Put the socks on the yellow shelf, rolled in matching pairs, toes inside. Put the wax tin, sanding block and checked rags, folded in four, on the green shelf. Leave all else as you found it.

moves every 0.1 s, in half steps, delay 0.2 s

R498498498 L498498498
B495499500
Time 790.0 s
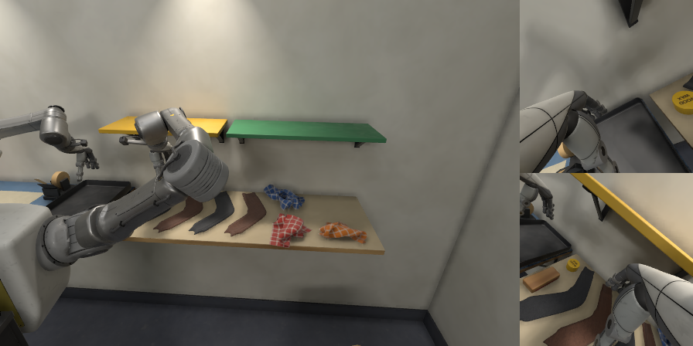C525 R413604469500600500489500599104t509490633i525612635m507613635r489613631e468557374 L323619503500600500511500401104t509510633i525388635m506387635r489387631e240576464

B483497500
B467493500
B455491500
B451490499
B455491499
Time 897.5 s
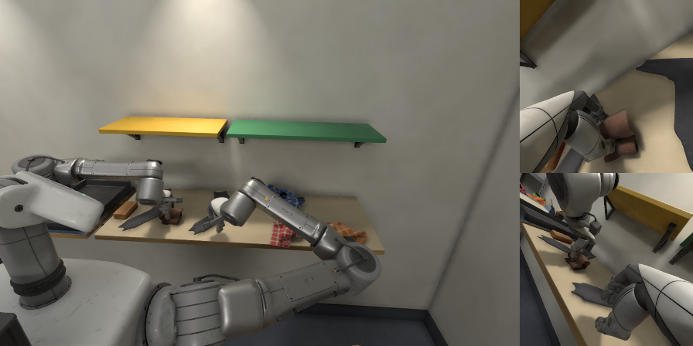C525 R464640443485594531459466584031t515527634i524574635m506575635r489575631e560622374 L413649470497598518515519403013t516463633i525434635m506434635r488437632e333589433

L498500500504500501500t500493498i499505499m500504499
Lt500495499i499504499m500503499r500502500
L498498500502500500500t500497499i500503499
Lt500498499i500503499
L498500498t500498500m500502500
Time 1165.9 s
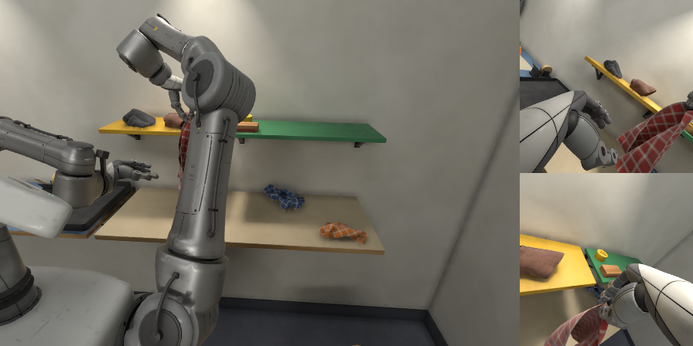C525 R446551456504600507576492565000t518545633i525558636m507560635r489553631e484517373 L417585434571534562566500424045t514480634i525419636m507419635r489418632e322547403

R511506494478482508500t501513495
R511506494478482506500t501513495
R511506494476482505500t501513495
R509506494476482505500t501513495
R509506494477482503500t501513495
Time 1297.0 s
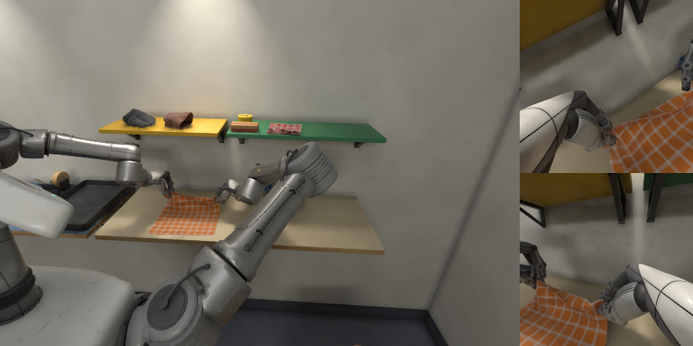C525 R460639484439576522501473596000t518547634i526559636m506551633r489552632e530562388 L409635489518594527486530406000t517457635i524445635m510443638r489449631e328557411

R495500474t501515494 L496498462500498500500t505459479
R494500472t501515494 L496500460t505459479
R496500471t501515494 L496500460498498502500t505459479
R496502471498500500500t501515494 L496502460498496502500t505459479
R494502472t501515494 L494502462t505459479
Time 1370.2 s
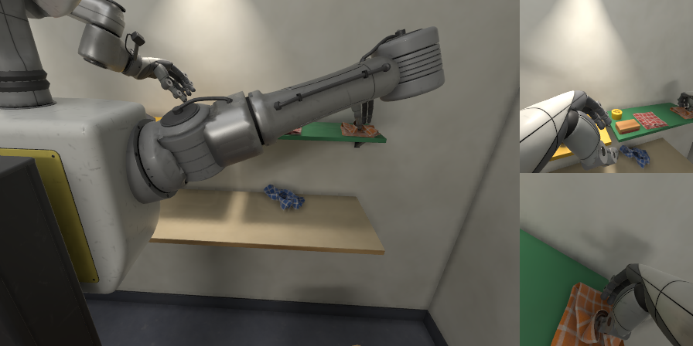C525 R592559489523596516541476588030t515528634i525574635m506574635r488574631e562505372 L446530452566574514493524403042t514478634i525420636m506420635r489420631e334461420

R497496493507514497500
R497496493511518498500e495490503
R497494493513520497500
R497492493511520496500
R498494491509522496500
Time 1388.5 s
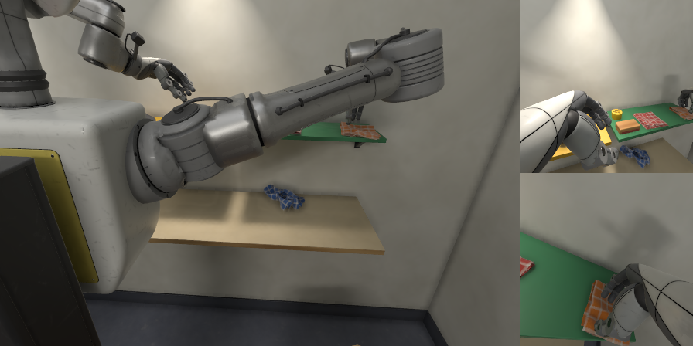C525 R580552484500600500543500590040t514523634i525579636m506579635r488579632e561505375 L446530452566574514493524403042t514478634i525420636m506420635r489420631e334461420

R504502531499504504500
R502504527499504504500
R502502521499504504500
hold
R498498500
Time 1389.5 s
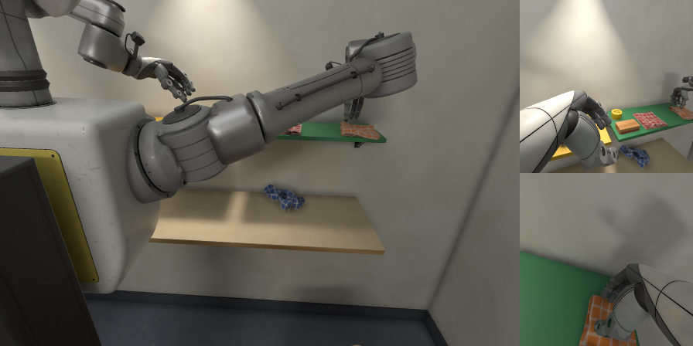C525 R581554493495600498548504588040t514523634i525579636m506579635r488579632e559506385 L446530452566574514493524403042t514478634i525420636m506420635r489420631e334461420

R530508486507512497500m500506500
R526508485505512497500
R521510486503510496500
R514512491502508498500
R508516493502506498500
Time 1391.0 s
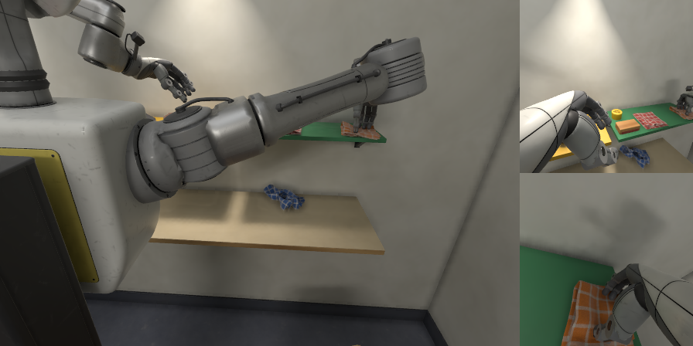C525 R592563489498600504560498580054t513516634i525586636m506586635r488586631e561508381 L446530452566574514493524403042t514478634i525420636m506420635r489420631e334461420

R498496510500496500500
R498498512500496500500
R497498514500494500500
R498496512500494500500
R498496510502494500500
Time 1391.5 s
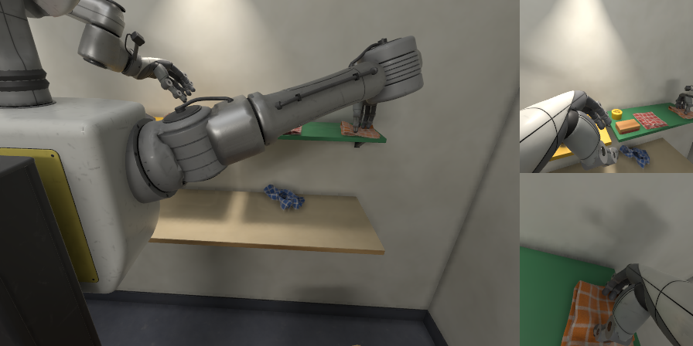C525 R592563492499600504558498581053t513516634i525586636m506586635r488586631e560508384 L446530452566574514493524403042t514478634i525420636m506420635r489420631e334461420

R499496506
hold
R496498499t500500501
hold
hold
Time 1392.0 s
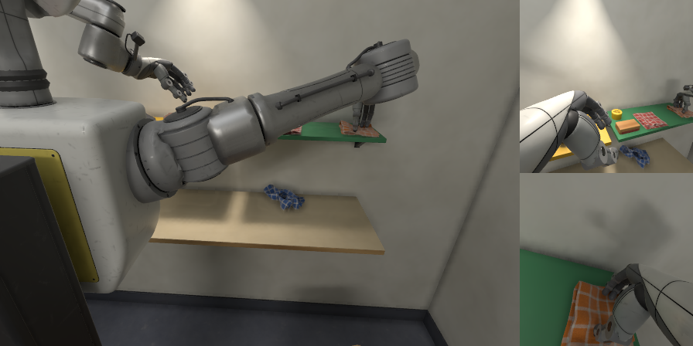C525 R592563495498600504555498584053t513516634i525586636m506586635r488586631e560509386 L446530452566574514493524403042t514478634i525420636m506420635r489420631e334461420

hold
R496490499
R494482499498500500500t500499500
R494476499
R492472498498500502500
R490474500498500502500
R487478501496498501500
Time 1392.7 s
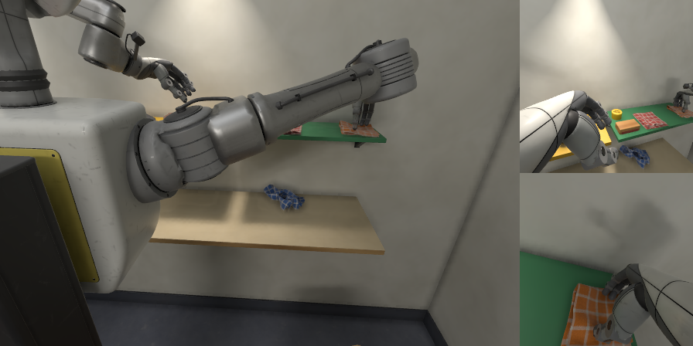C525 R592560495498600503555499584054t513516634i525586636m506586635r488586631e559508387 L446530452566574513493524403042t514478634i525420636m506420635r489420631e334461420

R483480503
R476482505496498499500
R470484506494498499500
R468486507494496499500
R468488506494496499500
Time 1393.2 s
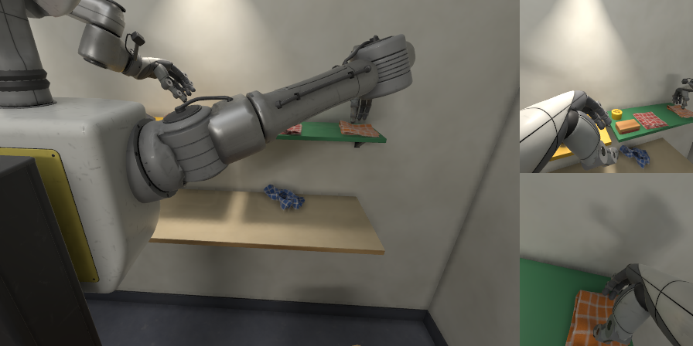C525 R588555496497600499554502584054t513516634i525586636m506586635r488586631e557506390 L446530452566574514493524403042t514478634i525420636m506420635r489420631e334461420

R471494504496496501500
R471502502496498501500
R473510500498498502500
R479516502498498502500
R486518499
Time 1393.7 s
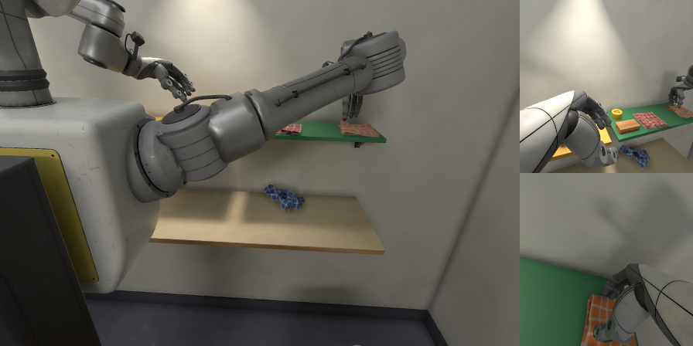C525 R580554498497600495551506586054t513516634i525586636m506586635r488586631e556505392 L446530452566574513493524403042t514478634i525420636m506420635r489420631e334461420

R490520500
R494522499
R496520499
R496514499
hold
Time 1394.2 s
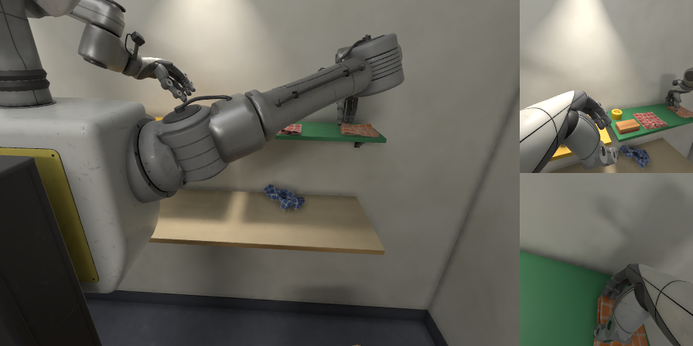C525 R578560498497600494551507586054t513516634i525586636m506586635r488586631e556507393 L446530452566574514493524403042t514478634i525420636m506420635r489420631e334461420

R496500497
hold
hold
R497486495502498498500
R495476493
R494466491504500499500e497486495
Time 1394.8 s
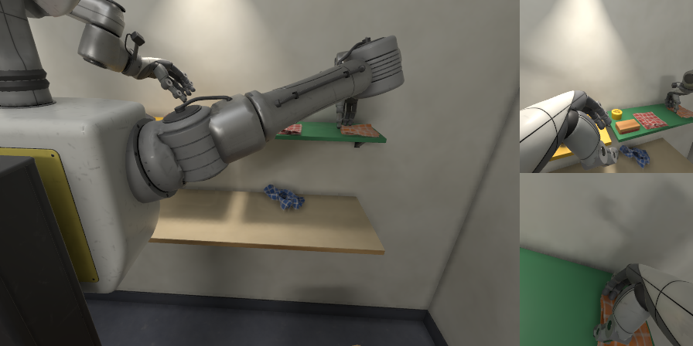C525 R578562499497600494550507586054t513516634i525586636m506586635r488586631e557507393 L446530452566574514493524403042t514478634i525420636m506420635r489420631e334461420

R492464488505500497500
R489466483505500495500
R486470479508500493500
R479472473509498494500
R476472466510498492500
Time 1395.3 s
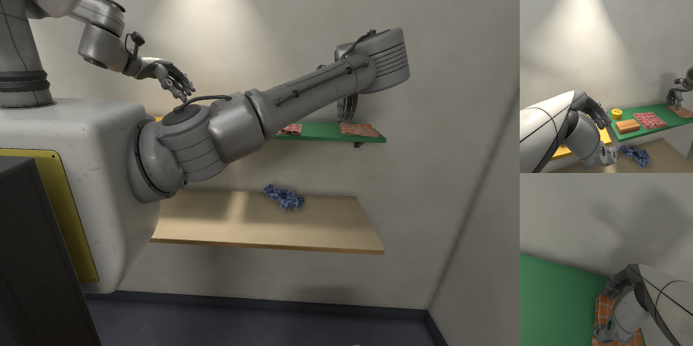C525 R577554496500600498550501587054t513516634i525586636m506586635r488586631e557503387 L446530452566574513493524403042t514478634i525420636m506420635r489420631e334461420

R473472464510498490500
R471474463510498490500
R471476463508498491500
R474480466508498491500
R479484473506498493500
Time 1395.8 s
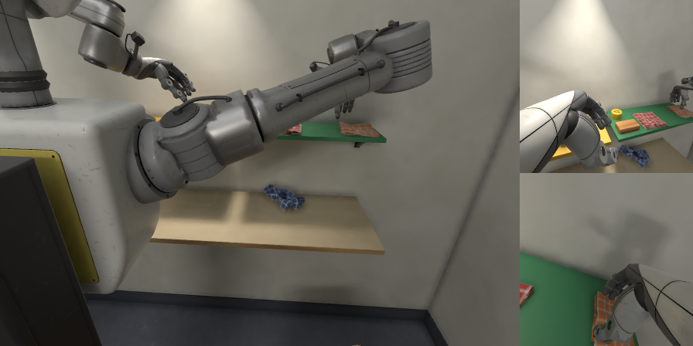C525 R571548488508599508548489587054t513516634i525586636m506586635r488586631e561502373 L446530452566574513493524403042t514478634i525420636m506420635r489420631e334461420

R484488478503498495500
R490492488
R493496494
R496498497500500500500
hold
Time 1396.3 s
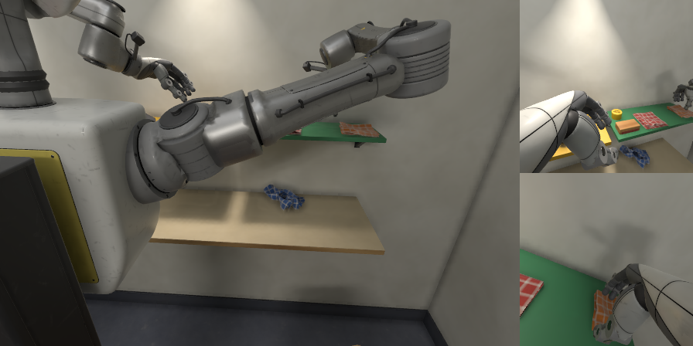C525 R568545483513598513546483587054t513516634i525586636m506586635r488586631e562502368 L446530452566574513493524403042t514478634i525420636m506420635r489420631e334462420

B499500500
B491500500
B476500500
B461501500
B450501500
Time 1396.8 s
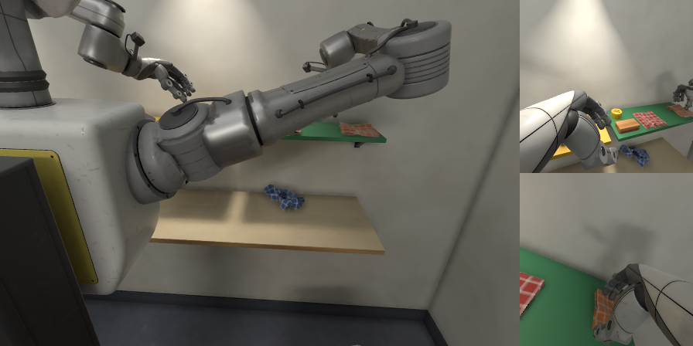C525 R568546482513598512546483587054t513516634i525586636m506586635r488586631e562502366 L446530451566574513493523403042t514478634i525420636m506420635r489420631e334461419

R495488483 B446501499
B450500499
B461500500
B476500500
hold
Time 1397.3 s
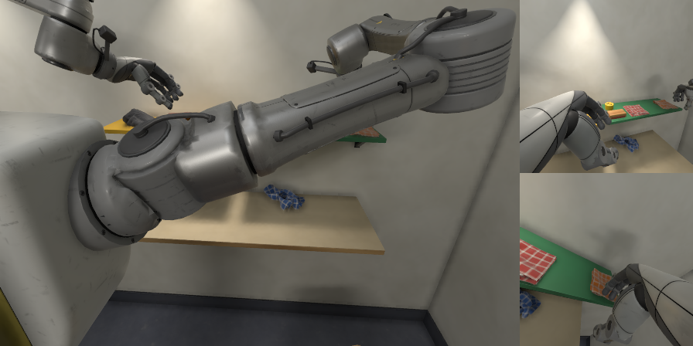C525 R566544451513598514547482587054t513516634i525586636m506586635r488586631e560502338 L444529420566574514493525403042t514478634i525420636m506420635r489420631e332462391

hold
hold
hold
hold
hold
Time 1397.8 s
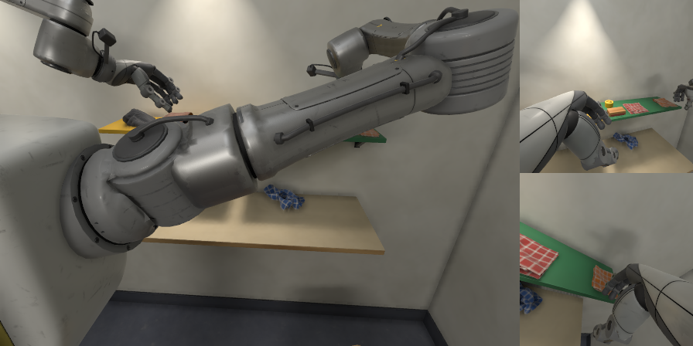C525 R566546453513598512547483587054t513516634i525586636m506586635r488586631e560502336 L445530422566574513493524403042t514478634i525420636m506420635r489420631e332462389

hold
hold
hold
hold
hold
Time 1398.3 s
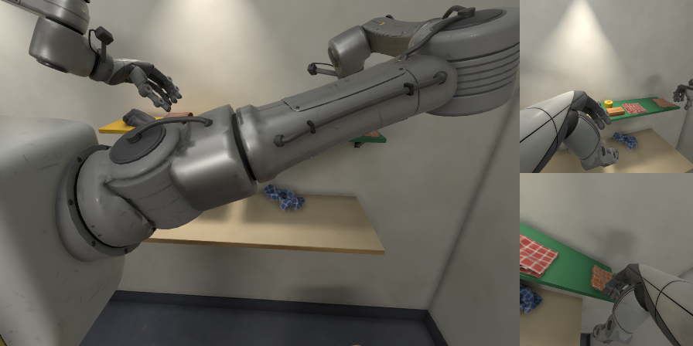C525 R566545451513598513547483587054t513516634i525586636m506586635r488586631e560502336 L445530420566574513493524403042t514478634i525420636m506420635r489420631e332462388

R497498493 L497500493
R497506495e499510506 L497508495e504514503
R498518498e499522506 L496520497e502524502
R498528500e499532506 L498530500e502534502
R496536499e499538506 L498536500e502540502
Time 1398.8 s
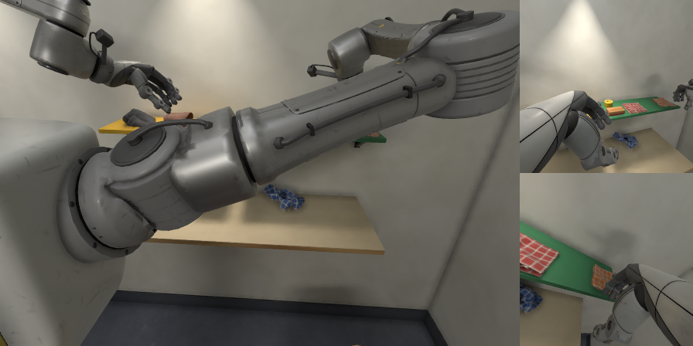C525 R566547451513598513547483587054t513516634i525586636m506586635r488586631e560505336 L444532420566574513493524403042t514478634i525420636m506420635r489420631e332464389

R496542499e499544506 L498544498e503546505
R496550497e501546504 L496550497e505550507
R497550495e499544504 L496552497e504548509
R498544498e499544504 L496546497e505546507
R498538498e499542506 L496540497e503544505
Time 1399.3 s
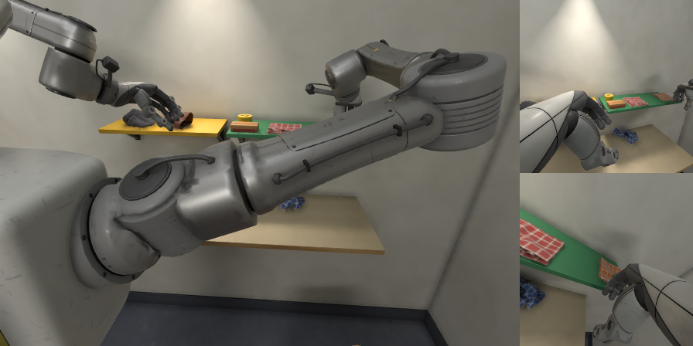C525 R566560451513598513547483587054t513516634i525586636m506586635r488586631e560516336 L445545420566574513493524403042t514478634i525420636m506420635r489420631e332476389

R496540497e499540506 L496540497e504544503
R496540497e499542504 L496542497e504544503
R496536497e499542506 L498540498e504544503
R498538498e499542504 L498540498e504544503
R498538498e499542506 L496538497e502544502
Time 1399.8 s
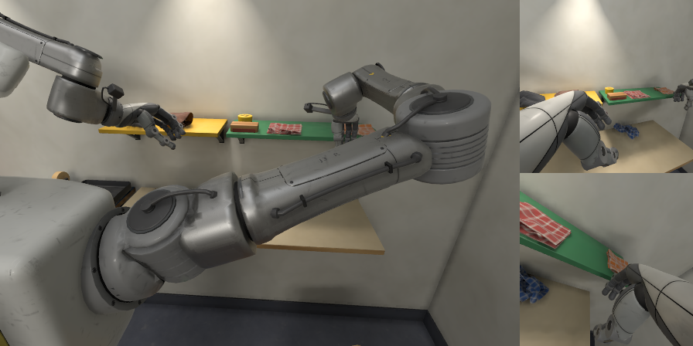C525 R566571451513598513547483587054t513516634i525586636m506586635r488586631e560527336 L444556420566574513493524403042t514478634i525420636m506420635r489420631e332487390

R496536497e499540506 L496538497e502542502
R496538497e499540504 L496540497e504542503
R496538497e499540506 L498540498e504542503
R498540498e499542506 L498540498e503544505
R498538498e499540506 L498538498e502544502
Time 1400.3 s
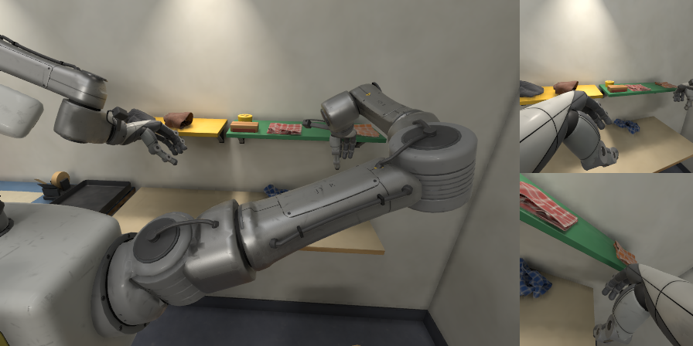C525 R566582451513598513547483587054t513516634i525586636m506586635r488586631e560538336 L444567420566574513493524403042t514478634i525420636m506420635r489420631e332498390

R498538498e499542504 L496540497e502544502
R496538499e499542506 L496540497e502544502
R496538497e499542506 L496540497e502544502
R496538497e499542504 L498540498e502544502
R498540498e499544504 L498540498e502544502
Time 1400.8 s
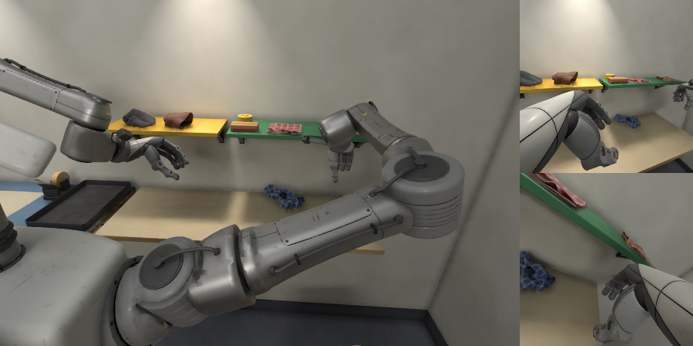C525 R566594451513598513547483587054t513516634i525586636m506586635r488586631e560549336 L444578420566574513493524403042t514478634i525420636m506420635r489420631e332509390

R498540498e499542504 L498542498e504544503
R498540498e499542504 L496540499e502544502
R496538499e499542504 L496540499e502544502
R496536497e499542506 L496536497e502542500
R496528497e499540504 L498530498e501540496
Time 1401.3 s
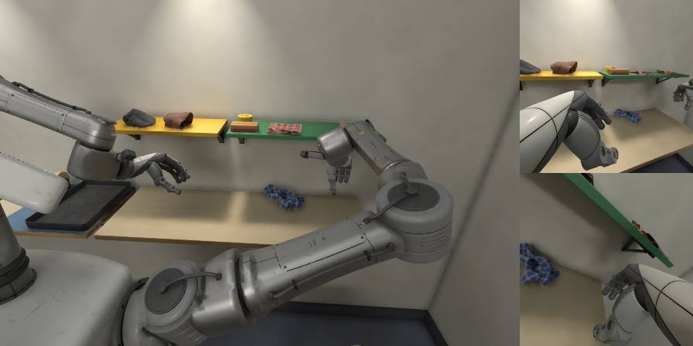C525 R566605451513598513547483587054t513516634i525586636m506586635r488586631e560561336 L444590420566574513493524403042t514478634i525420636m506420635r489420631e332521389

R498518498e499530504 L498520498e499530496
R498508498e499516506 L498510498e500518500
hold
hold
R486508507502500498500t500502500i500498500m500499500r500498500
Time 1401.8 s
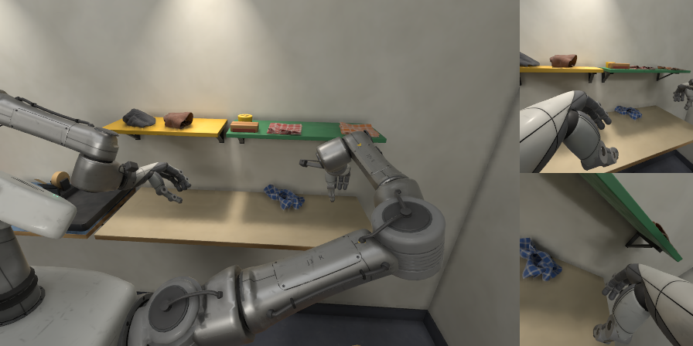C525 R566610451513598513547483587054t513516634i525586636m506586635r488586631e560567336 L445595420566574513493524403042t514478634i525420636m506420635r489420631e332527388

R474518515506500499500t501505500i500495500m500495500r500495500
R462524523509500498500i500495500m500492500
R453528527511498496500t501505500i500495500m500495500r500495500
R449530530513498497500t501505500i500495500m500495500r500495500
R448532534513498497500i500495500m500497500r500495500
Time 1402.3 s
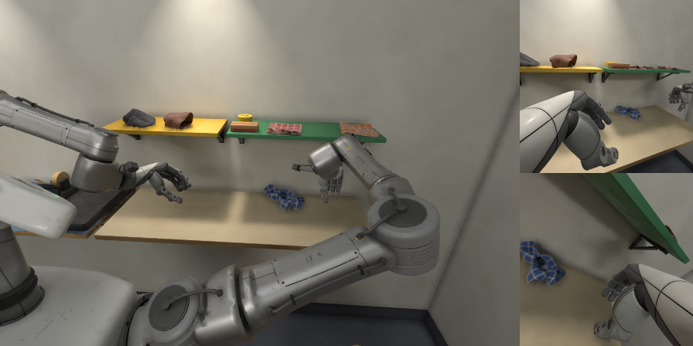C525 R559615456515597518546477586043t514520634i525581636m506579635r488581632e559567339 L445595420566574513493524403042t514478634i525420636m506420635r489420631e332527389

R450530534513500497500t500501500i500499500m501500500
R451528537511498496500t501508498i500495499m500498499
R453522537511498496500t500501500i500499500m500499500
R455520538513498495500t500504499i500497499
R456518542513498495500t500508498i499495499m500497500
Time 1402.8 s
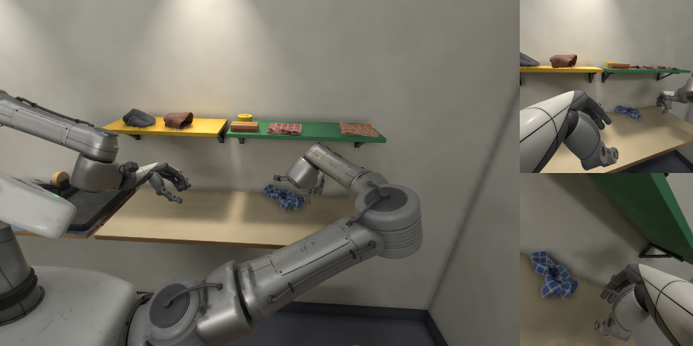C525 R546623466517594529544466583032t515528633i525574635m507576635r488576631e557567350 L445595420566574513493524403042t514478634i525420636m506420635r489420631e332527389

R458516544513498495500t500499500i500501500m500500501e478498557
R459514547513498495500
R459512547514498493500m500501500
R466512544513500495500
R471512543511500494500
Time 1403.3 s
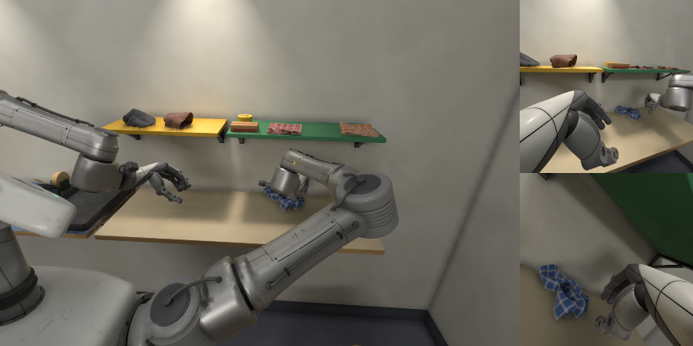C525 R536627479521589540541455579033t515526634i525575635m507576636r488576631e551567363 L444595420566574513493524403042t514478634i525420636m506420635r489420631e332527388

R477512540509498494500
R483510541509498496500
R489510541507500497500
R490510539507500497500
R490510539507500495500
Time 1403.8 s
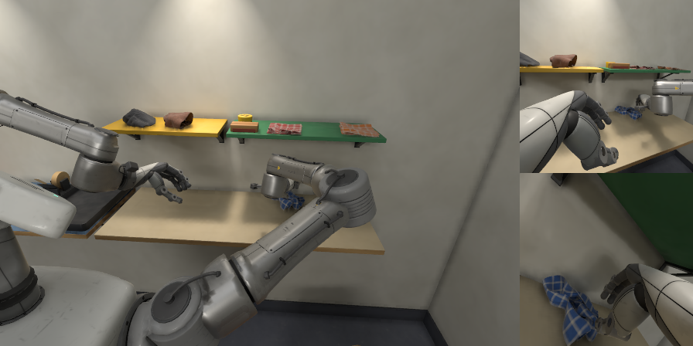C525 R531631491524585547538447576034t515526634i525576635m507575635r488576631e546570374 L445595420566574513493524403042t514478634i525420636m506420635r489420631e332527388

R492510539507500495500
R493506535
R494506529504500499500
R495504523505500497500
R496502518
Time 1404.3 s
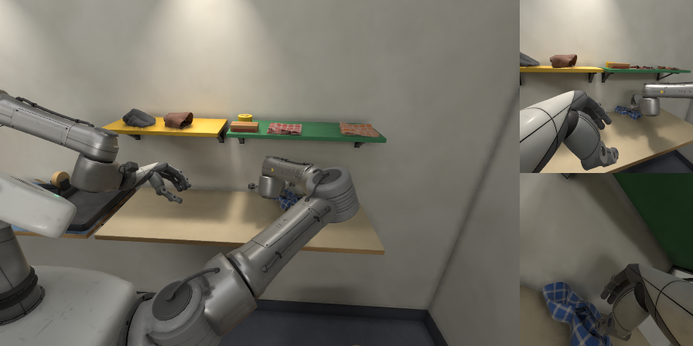C525 R529634502526582551537443573034t515526634i525576635m507575635r488576631e541574383 L444595420566574513493524403042t514478634i525420636m506420635r489420631e332527388

R496500509
R498498502502500500500
hold
hold
hold
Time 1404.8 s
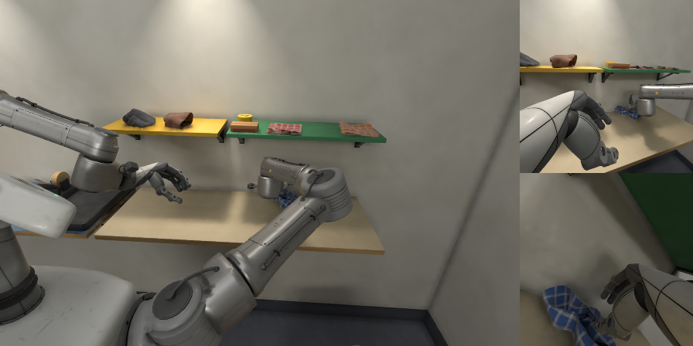C525 R529635505527581552537441572034t515526634i525576635m507575635r488576631e540575385 L445595420566574513493524403042t514478634i525420636m506420635r489420631e332527388

hold
R500498498
hold
hold
R498496498
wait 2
R498502500e492500511
R499510504
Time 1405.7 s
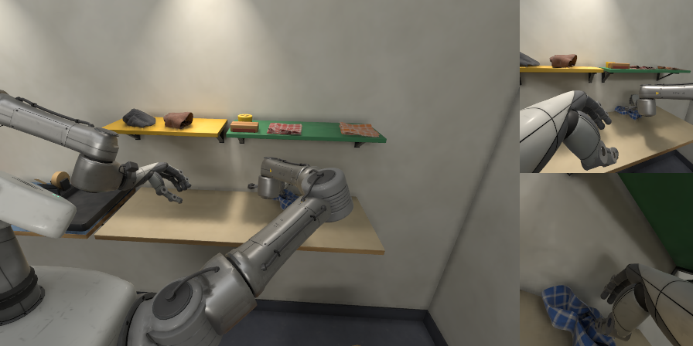C525 R529635505526581553537441572034t515526634i525576635m507575635r488576631e540576385 L445595420566574513493524403042t514478634i525420636m506420635r489420631e332527388

R500514508
R502518509
R504516511
R504512511
R503506513
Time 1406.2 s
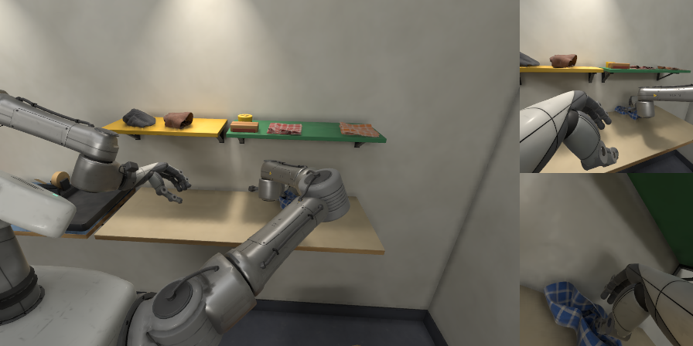C525 R530639507526581552537441572034t515526634i525576635m507575635r488576631e539577387 L445595420566574513493524403042t514478634i525420636m506420635r489420631e332526389

R503502517
R505500517
R507500516
R508498510
R507496504
